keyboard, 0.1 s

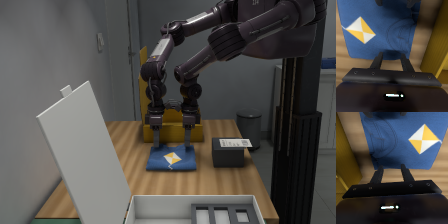R -62 493 1210, -3 100 0, -1 0 -100, 50. L 61 493 1209, -8 100 1, 5 0 100, 50. Base. Camera 554, -1 29 96, 100 3 0

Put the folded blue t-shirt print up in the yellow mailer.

-
